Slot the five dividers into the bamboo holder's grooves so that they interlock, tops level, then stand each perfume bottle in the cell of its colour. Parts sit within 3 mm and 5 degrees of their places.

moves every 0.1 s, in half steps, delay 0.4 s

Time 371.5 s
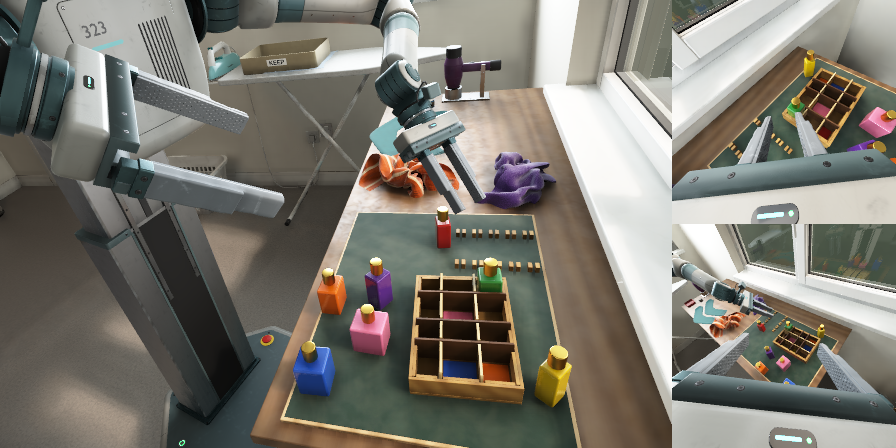C534 R473547349567560543532528410128e370556282 L545615418537572442416500446042e526542539

L491546537
L495534518
L496520506
hold
hold
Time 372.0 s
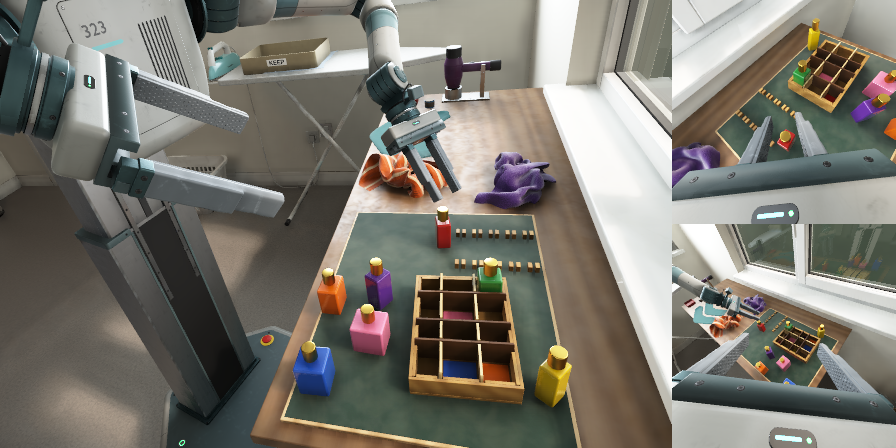C534 R473547349567560542532527409128e370556282 L541624440535575444415499447042e515538555

hold
hold
hold
L500498500
L499498498
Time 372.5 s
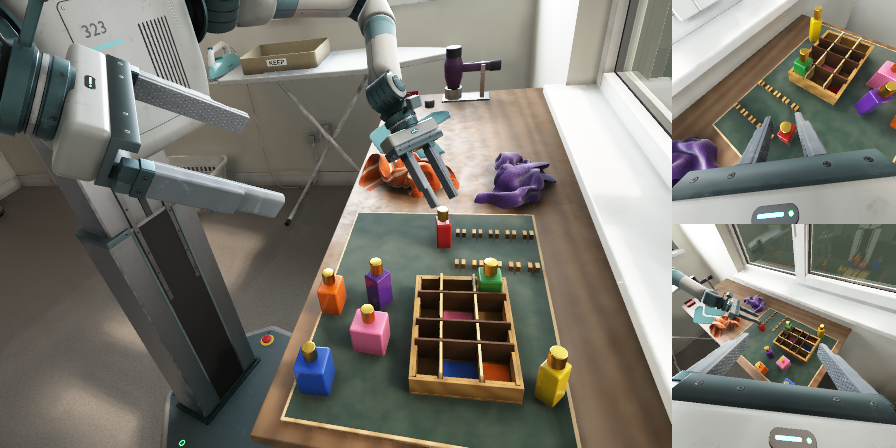C534 R473547349567560542532527409128e370556282 L540629442535575444416500446042e514539556

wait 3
L497516499
L497534499e498530492
L497548499e489548496
L498548501e482556500
L498534501e483546502
L499518503
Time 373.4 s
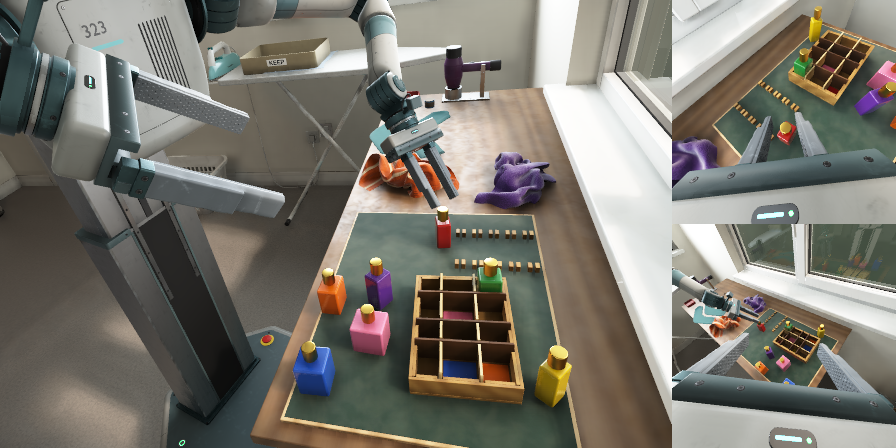C534 R473547349567560542532527409128e370556282 L540629442535575444416500446042e514540555

hold
L498500501500500500460
L498498501500500500460
L498498501500500500472
hold
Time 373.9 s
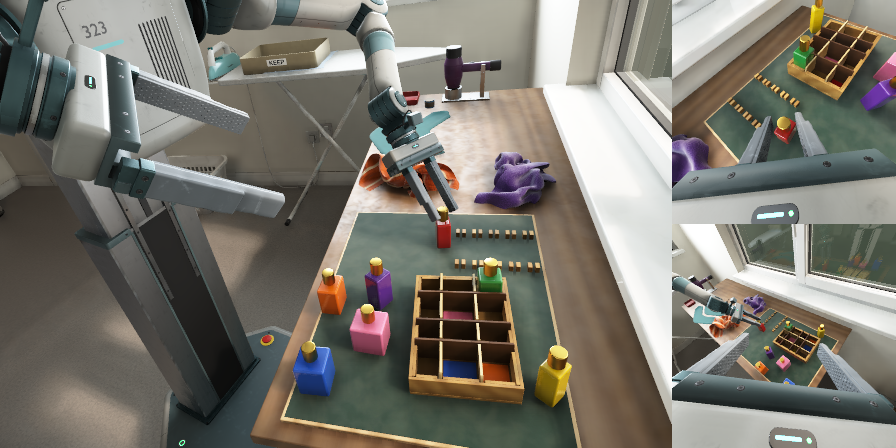C534 R473547349567560542532527409128e370556282 L540638442535575444416500446042e511548555

L497496499
L494480492
L490460478500502500500
L479444448500504500500
L470440419500506500500
L461442397500508500500e548522428
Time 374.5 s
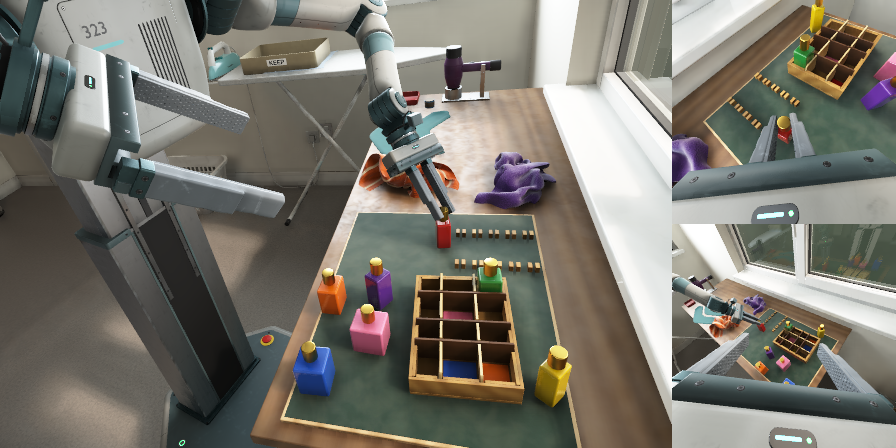C534 R473547349567560542532527409128e371556282 L540638442535575444416499446023e511549555

L456448386500510500500
L454452382500510500500
L453458380499510498500
L454464382499508498500e545538387
L457472388499508498500e540536385
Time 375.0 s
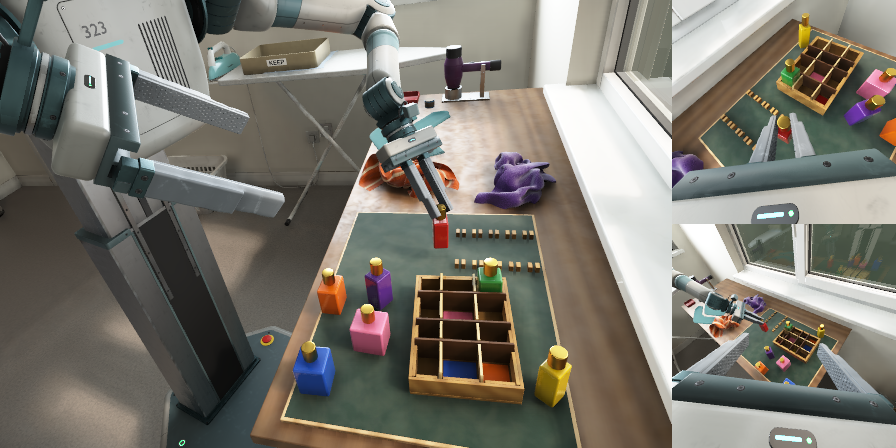C534 R473547349567560542532527409128e371556282 L536628428533576443414499449023e516550549

L463486405500508500500e532530400
L470502428e520528422
L482510458
L489514481
hold
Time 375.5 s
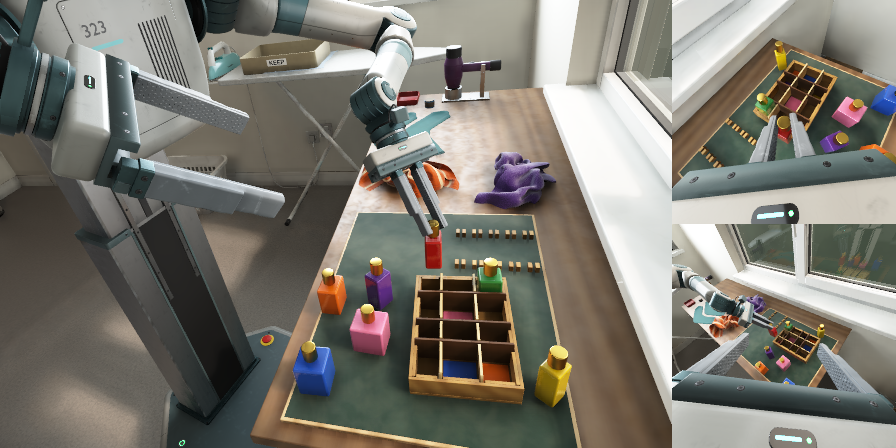C534 R473547349567560542532527409128e370556282 L527621405530576442411500455023e526557528

hold
L498500501
hold
hold
L499504503
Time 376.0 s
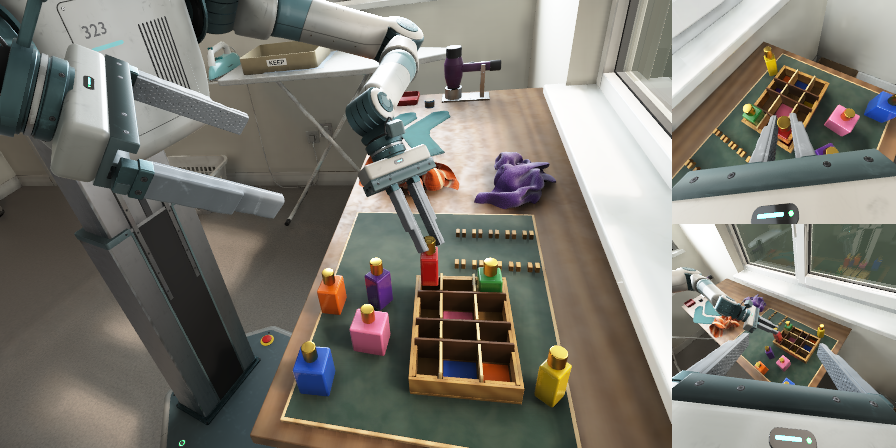C534 R473547349567560542532527409128e370556282 L524623397528576441410500456023e528562518

L500512504
L500532504
L499550503
L498560501
L499558503e488526497
L497544504
L499528503
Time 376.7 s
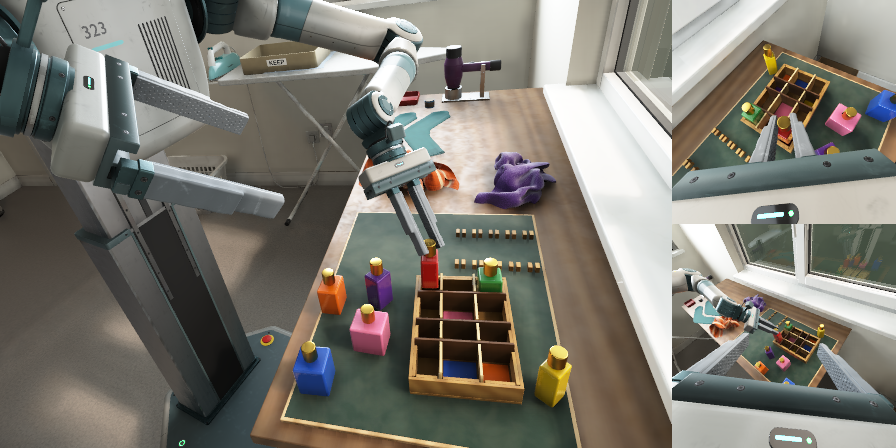C534 R473547349567560543532528409128e370556282 L525625397528576441410500456023e527563518

L498514501
L499506503
hold
hold
L499500503500502500519
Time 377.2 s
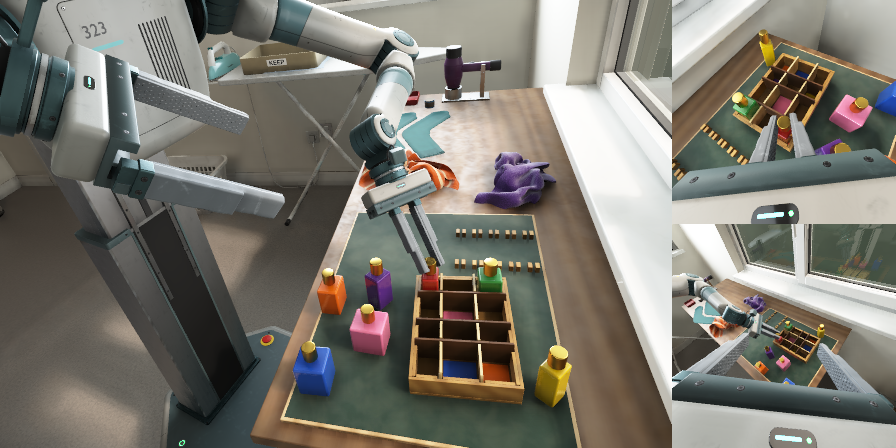C534 R473547349567560542532528409128e370556282 L524636397528576441410500457023e525568518

hold
L498500501
hold
L498496501
L498480501
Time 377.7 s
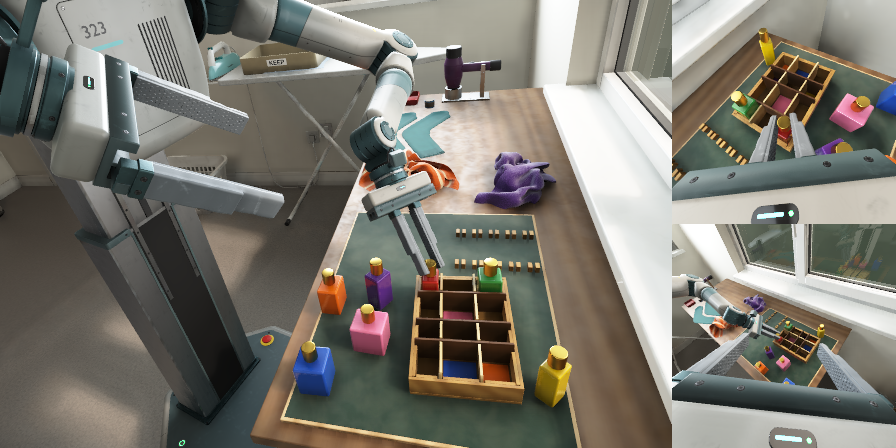C534 R473547349567560542532527409128e370556282 L524636397528575441410500457024e524569519

L498460501
L497432499
L491412495500502500500e523458493
L468404480500508500500e528458475
L442410462499518498500e529466455
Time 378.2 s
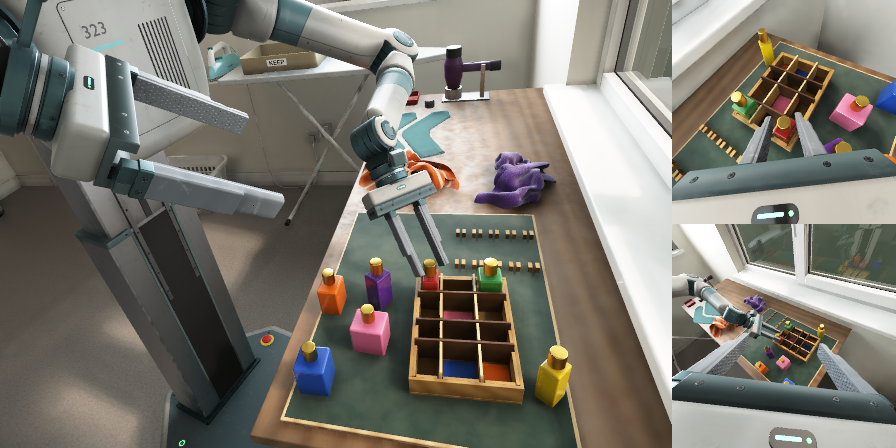C534 R473547349567560543532528409128e370556282 L524635397528575441410500457042e525568519

L412432442497526499500e524486435
L395456431497532499500e519502420
L385480422497534499500e513516407
L382496421497536499500e505526404
L382510421496536500500e498530403
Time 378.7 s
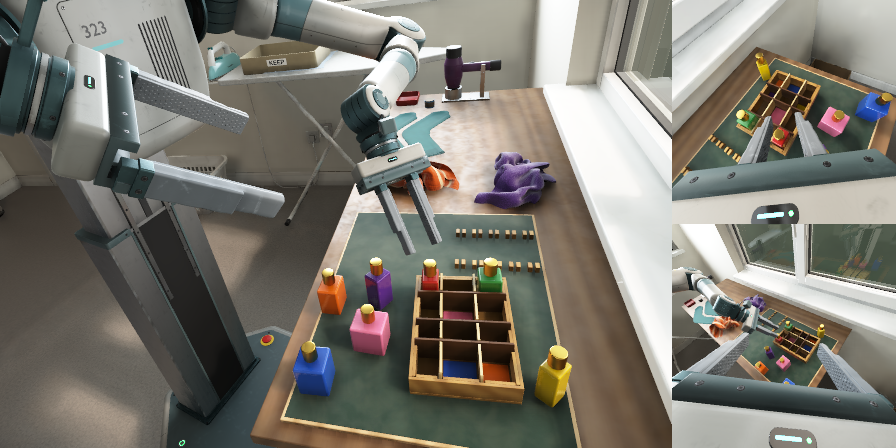C534 R473547349567560542532527409128e370556282 L519619393525575439407500462042e529562516

L382518421496536500500e494532405
L383526423496536500500e489534403
L384532425496536502500e484534403
L390536429496534502500e480534408
L395540435496532502500e477532416
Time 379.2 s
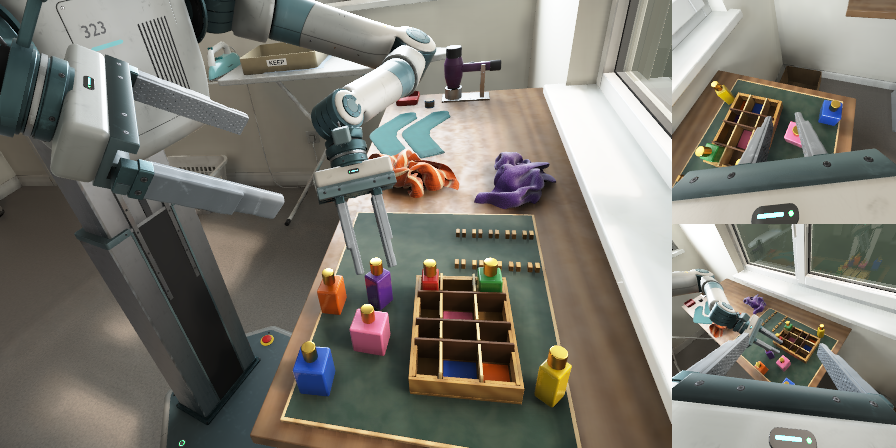C534 R473547349567560542532528409128e370556282 L497616377510574433401500485042e531565498

L414540446498526501500e478528431
L433540461498520501500e479524448
L460532477
L480526490
hold
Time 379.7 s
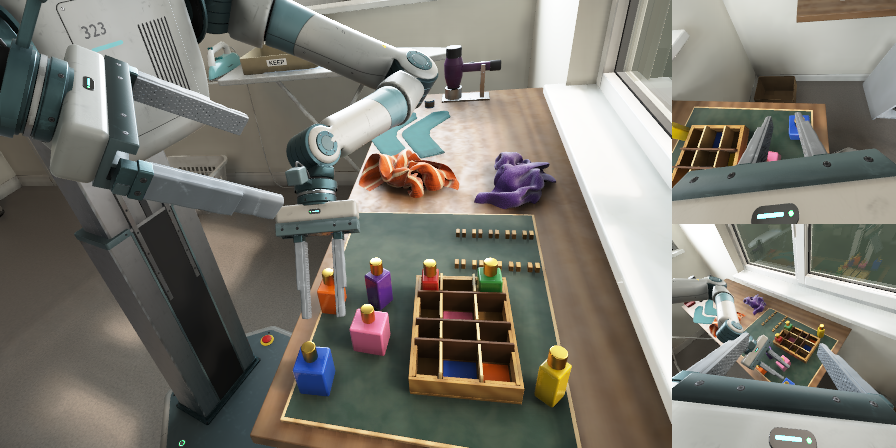C534 R473547349567560542532528409128e371556282 L474623362493572431400500509042e528572479

L496506502
hold
hold
hold
hold
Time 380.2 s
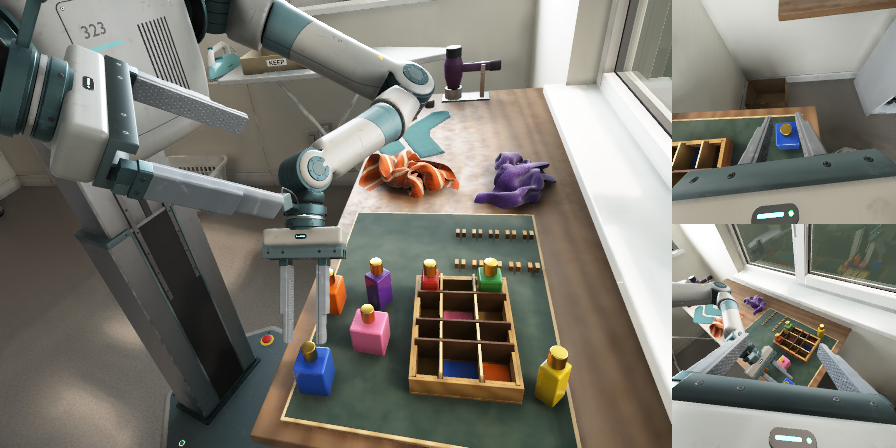C534 R473547349567560543532528409128e371556282 L468629357489572431401500516042e525576472

hold
L500498504
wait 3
L500516504499502498500
L500534504
L500548504
L499548503e486522509
L501536502e491512504
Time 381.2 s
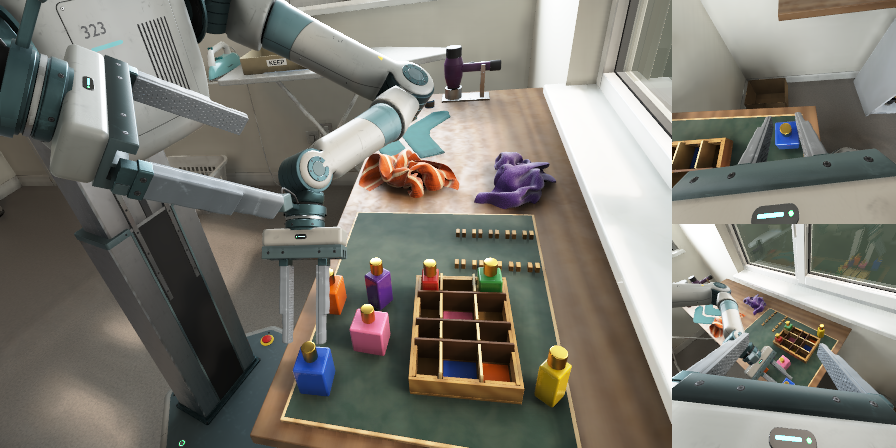C534 R473547349567560543532528410128e370556282 L468629358489572431401499516042e525576473

hold
hold
L499500503500500500460
L499498503500500500460
L499498503500500500460
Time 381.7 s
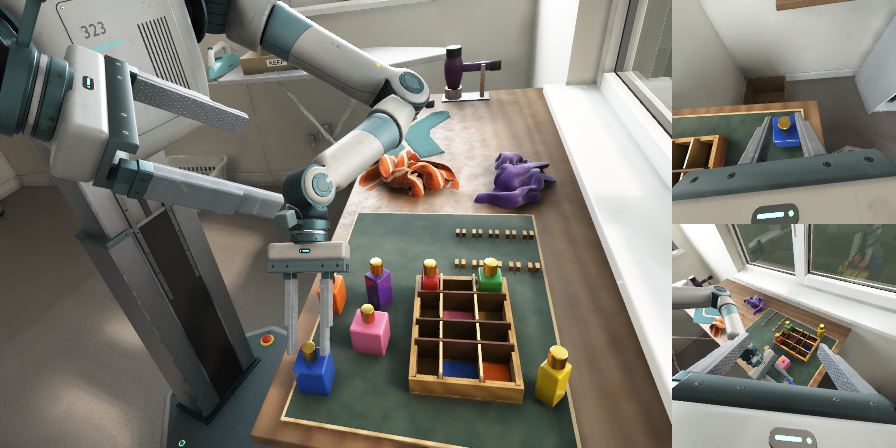C534 R473547349567560543532528409128e370556282 L468637358489572431401500517042e523580474

L499498503500500500490
L501494502500500500490
L510478502500500500490
L527460500
L556446497
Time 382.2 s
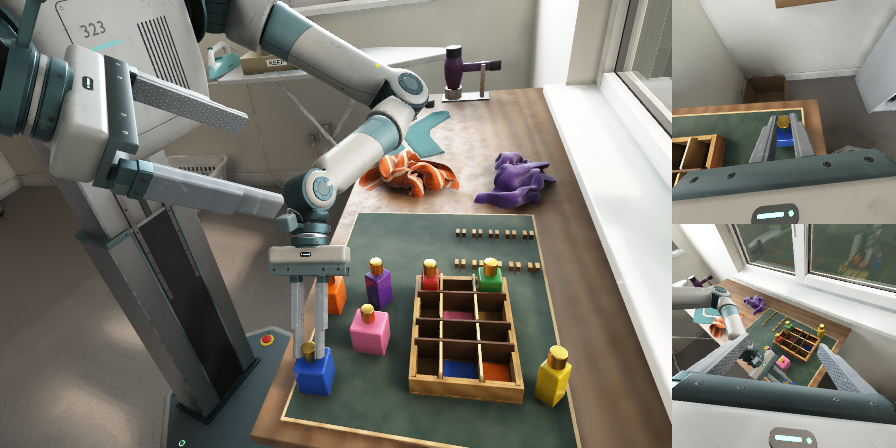C534 R473547349567560543532528409128e370556282 L468638358488572431401500517023e522580474

L587444496498500501500e549422514
L612446493e553408519
L625450493e551404522
L629454491e544406519
L630458493499498498500e538408515
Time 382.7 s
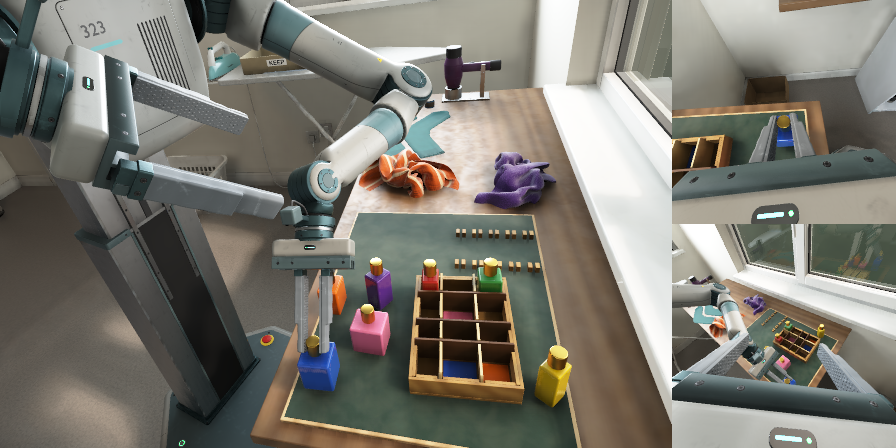C534 R473547349567560543532528410128e370556282 L471634357488572432401500517023e525576475

L632462492e534408510
L630466493e529410506
L630472493e525412497
L623480492
L606490493
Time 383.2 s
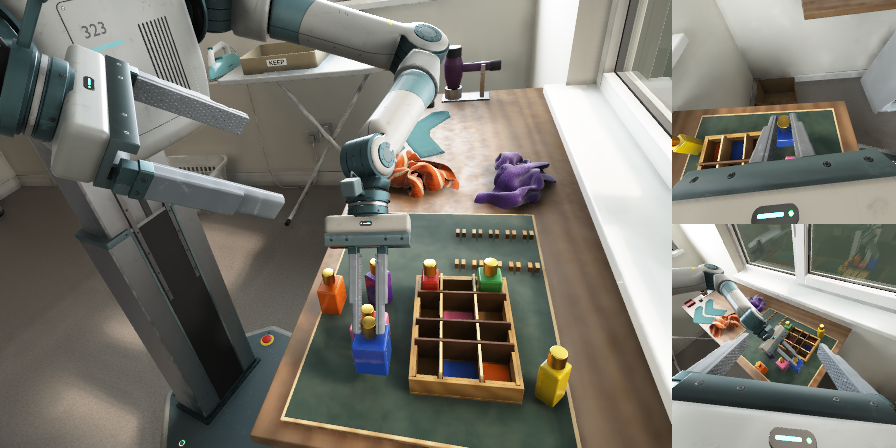C534 R473547349567560543532528409128e370556282 L495625356488572431401499517023e535558479

L580500495
L548508499
L522512500
L508510503
hold
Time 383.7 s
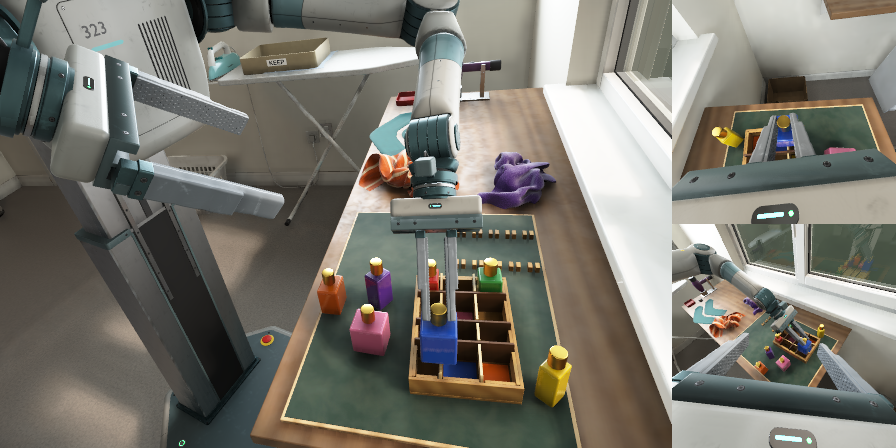C534 R473547349567560542532528409128e370556282 L521621354488572431401500516023e540541479

hold
hold
hold
hold
L496496502
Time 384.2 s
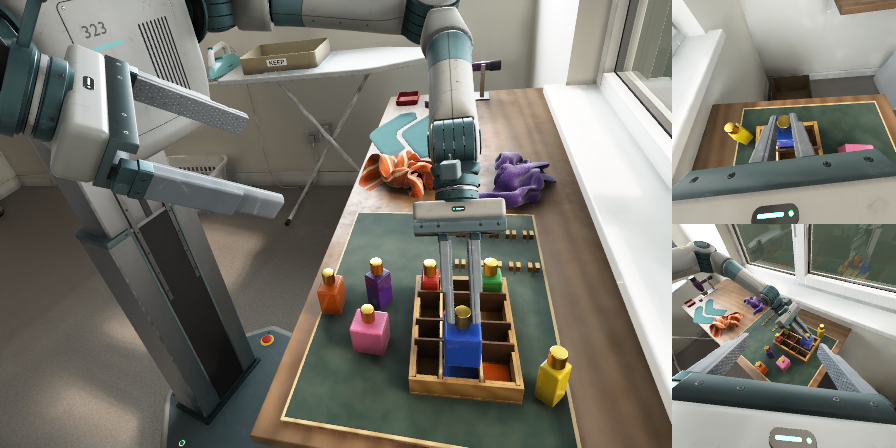C534 R473547349567560543532528409128e370556282 L527623353489572431401500516023e540540478

L495496503
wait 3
L499504503498500501500
L500512504
L498532505
L497548504e493524486
L497558504e491530482
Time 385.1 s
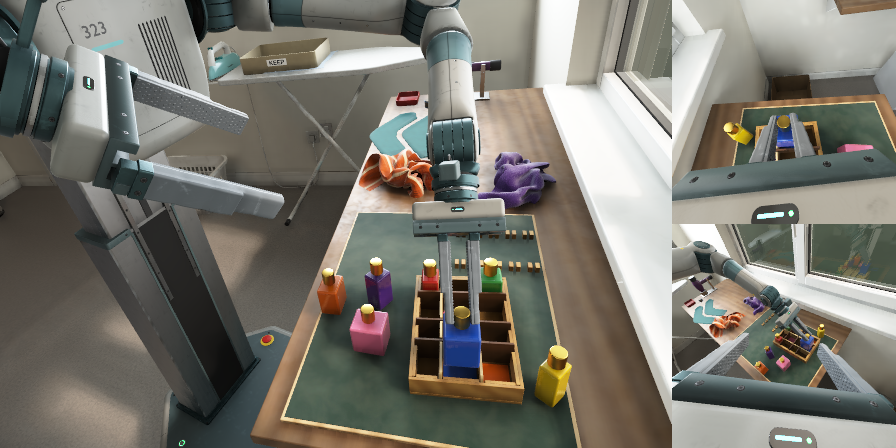C534 R473547349567560543532528409128e370556282 L527623353489572431401500516023e540540478

L499556503e490530480
L499544503500500500500e492526484
L497530504e494518487
L497514504e497510493
Le498504496
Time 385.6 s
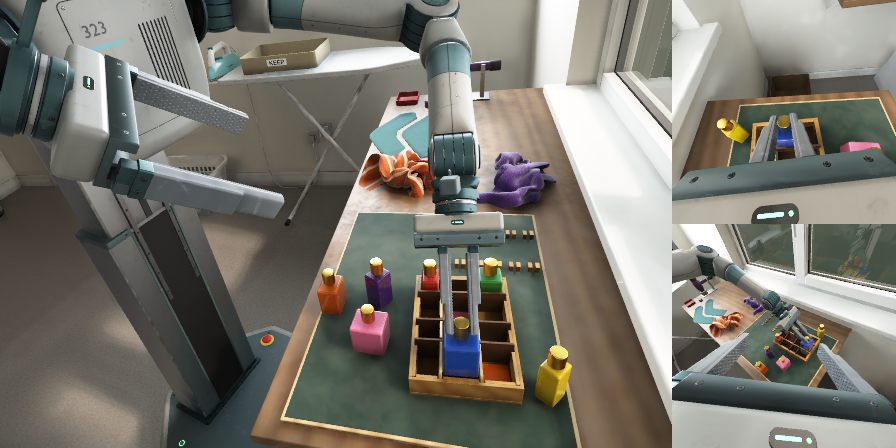C534 R473547349567560542532528409128e370556282 L527631354489571431401500516023e539544477

hold
hold
L499498503500500500519
hold
hold
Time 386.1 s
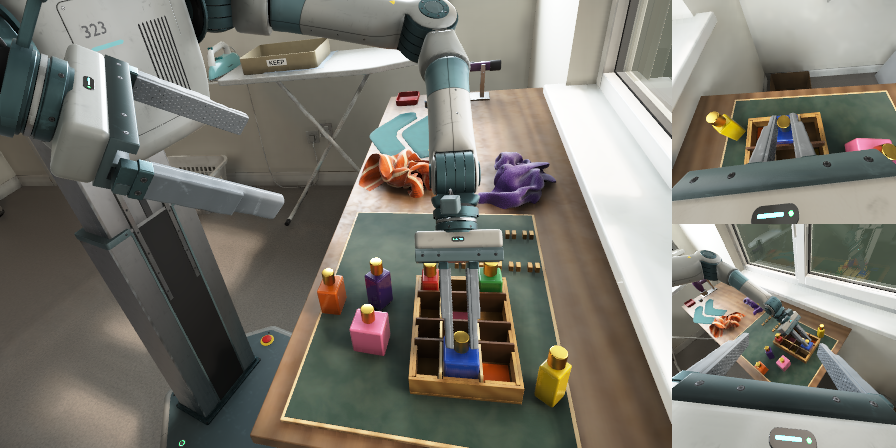C534 R473547349567560543532528409128e370555282 L527637354488571431401500516023e538548475

hold
L497494504
L497474504
L494448505500502500500
L476420520500506500500
L455408540500510500500
